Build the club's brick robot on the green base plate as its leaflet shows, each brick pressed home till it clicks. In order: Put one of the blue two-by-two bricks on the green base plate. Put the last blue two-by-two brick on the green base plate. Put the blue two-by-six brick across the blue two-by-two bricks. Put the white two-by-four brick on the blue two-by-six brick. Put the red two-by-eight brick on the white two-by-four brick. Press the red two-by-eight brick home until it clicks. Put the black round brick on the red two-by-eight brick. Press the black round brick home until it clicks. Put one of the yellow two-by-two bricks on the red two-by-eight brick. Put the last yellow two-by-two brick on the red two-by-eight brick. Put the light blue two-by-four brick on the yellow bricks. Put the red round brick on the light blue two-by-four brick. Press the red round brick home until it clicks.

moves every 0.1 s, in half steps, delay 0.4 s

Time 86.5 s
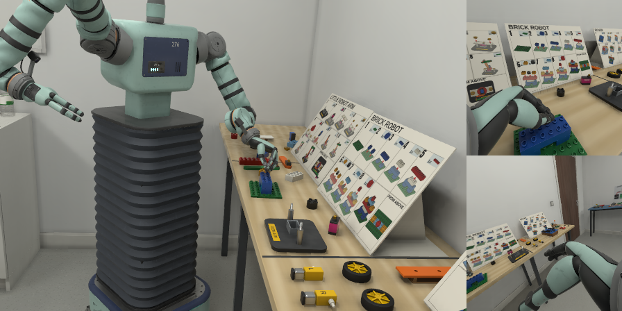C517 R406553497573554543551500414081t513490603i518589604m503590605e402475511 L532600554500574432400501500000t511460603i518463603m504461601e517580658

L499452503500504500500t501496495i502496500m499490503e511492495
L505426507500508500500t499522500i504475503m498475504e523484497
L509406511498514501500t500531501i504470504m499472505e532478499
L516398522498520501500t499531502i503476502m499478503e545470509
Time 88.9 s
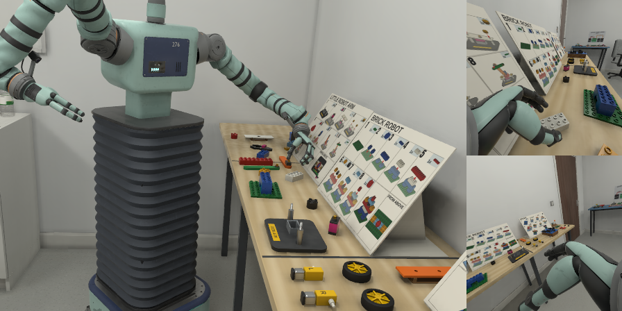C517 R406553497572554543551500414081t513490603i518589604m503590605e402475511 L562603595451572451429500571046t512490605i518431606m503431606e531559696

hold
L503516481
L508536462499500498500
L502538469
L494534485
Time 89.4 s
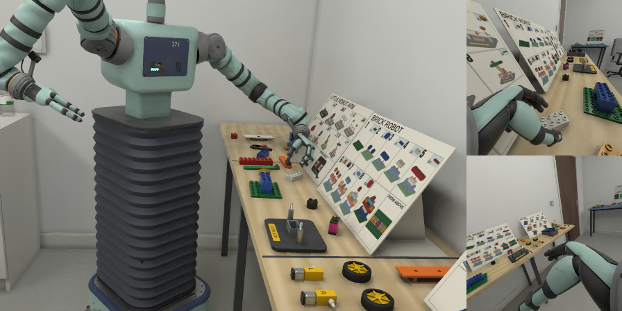C517 R406553497572554543551500414081t513490603i518589604m503590605e402475511 L561604595451573452430500571046t512490605i518431606m503431606e530559695

L493524494
L493514499
L496504500
L498500501
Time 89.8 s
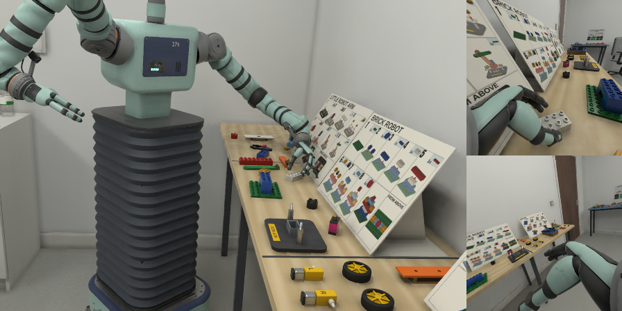C517 R406553496572554543551500414081t513490603i518589604m503590605e402475511 L562612589451573452430500571046t512490605i518431606m503431606e530564688

hold
Lt501498500i500503500m500503500
Lt501495500i500505500m500505500
Lm500505500
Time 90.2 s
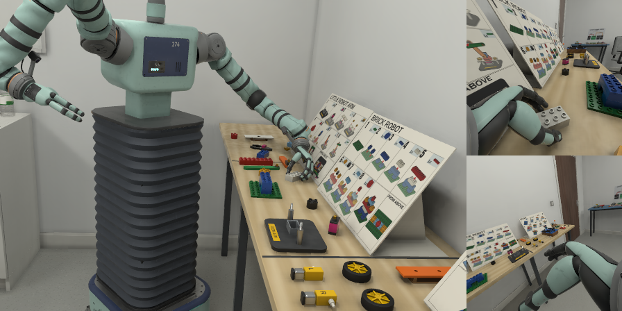C517 R406553497572554543551500414081t513490603i518589604m503590605e402475511 L561615588452573452430500571046t512490605i518431606m503431606e529566687

Lt500495500i500507500m500506500
Lt500496500i500507500m500506500
Lt500496500i500507500m500506500
Lt500496500i500507500m500506500
Lt500500499i500503500m500506500
Li500502499m500506500
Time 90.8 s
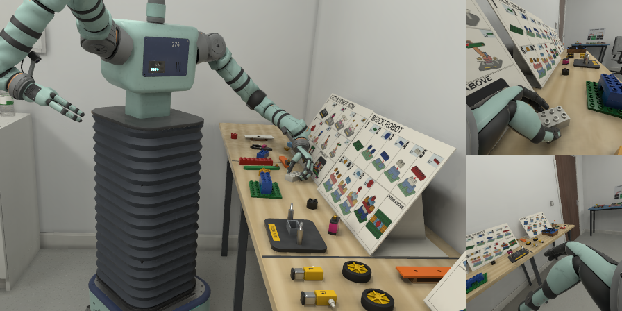C517 R406553497572554543551500414081t513490603i518589604m503590605e402475511 L561615588452573452430501571036t513485605i518437606m503436606e529566686

Lt500495499i500506498m500501499
Lt500489499i500507498m500501499
Lt501486498i500508498
Lm500502499
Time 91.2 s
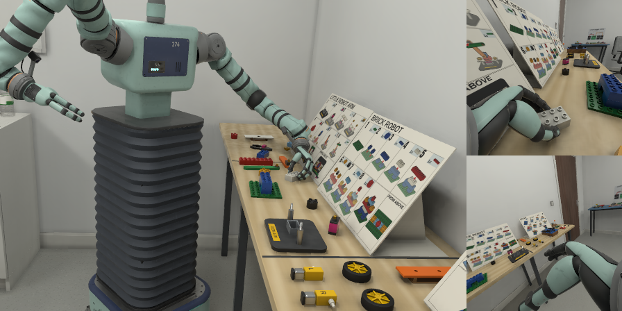C517 R406553497572554543551500414081t513490603i518589604m503590605e402475511 L561615588452573452430500571029t513484605i518443606m504442606e529566686

Lt501491499i499506499
Lt501492499m500502499
hold
hold
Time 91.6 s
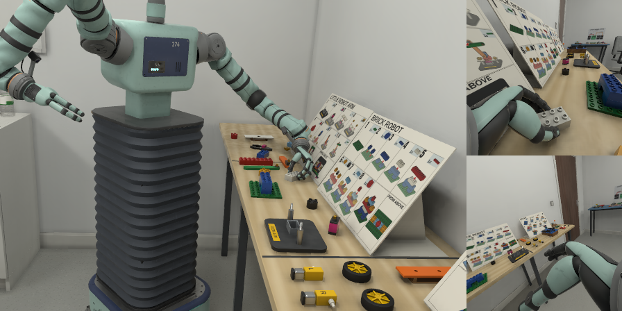C517 R406553497572554543551500414081t513490603i518589604m503590605e402475511 L561615588452573452430500571027t513483604i518444606m504443605e529566687

L498472501500496500500
L498444501500490500500
L493422499500484500500
L489408494500476500500t501490498i500508498e510474528
L481404486500472500500t501489498e495496515
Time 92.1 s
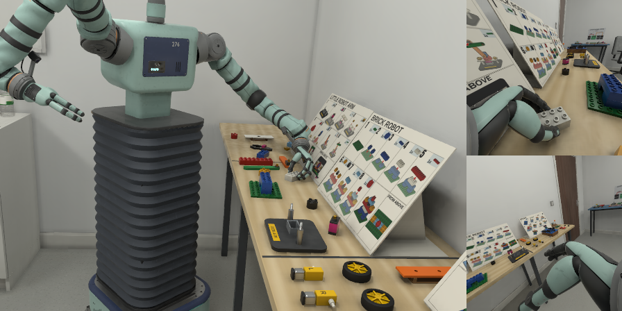C517 R406553497572554543551500414081t513490603i518589604m503590605e402475511 L561615588452573452430500571027t513483605i517444606m504443605e529566686

L473408477500470500500t501488498i500509498e487518495
L460420462498466501500m500503499
L451436451498464501500
L445456441500464500500t501489498
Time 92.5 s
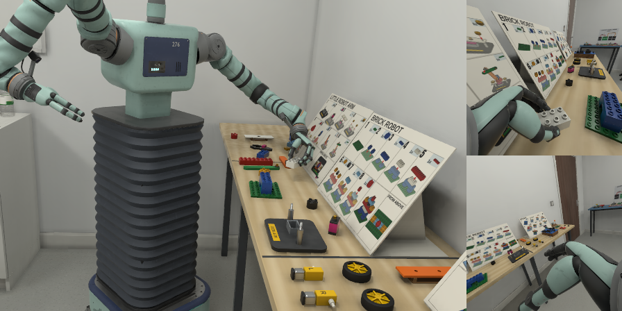C517 R406553497572554543551500414081t513490603i518589604m503590605e402475511 L560599587458574447421500562027t513483605i517444606m504443605e531560693

L437480433500466500500
L432498431498466501500
L432514431500468500500
L438538439500470500500
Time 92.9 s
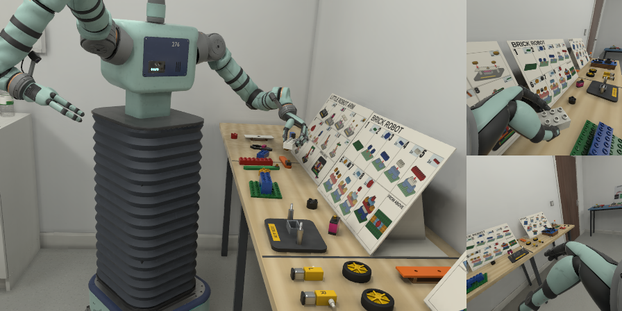C517 R406553497572554543551500414081t513490603i518589604m503590605e402475511 L553582579473573438408500540027t513483605i518444606m503443605e527567687

L447560451500472500500e431530440
L465568469500478500500e455516471
L484566487499486498500t501490498m500502499
L494554500t501489498
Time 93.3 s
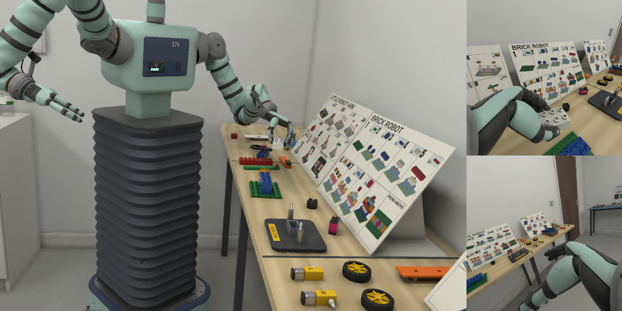C517 R406553497572554543551500414081t513490603i518589604m503590605e402475511 L540581564490573433401500515027t513483605i518444606m503443605e515581665

L497536503t501492499i500507498m500502500
L500518504
hold
Lt501491498
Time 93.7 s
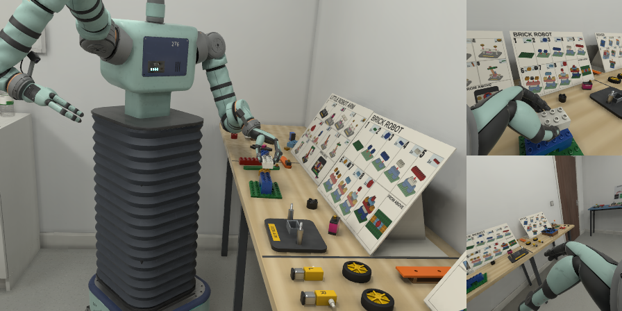C517 R406553496573554543551500414081t513490603i518589604m503590605e402475511 L533595556502573432400501498027t513483605i518444606m503443605e504586657

hold
hold
hold
hold
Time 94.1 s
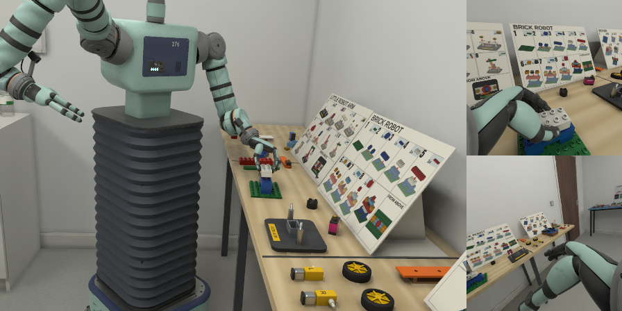C517 R406553497572554543551500414081t513490603i518589604m503590605e402475511 L532601556502573432400501498027t513484605i518444606m503443605e503586659

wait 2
L503502503501498502500
L503508503
L502510504
L502508504
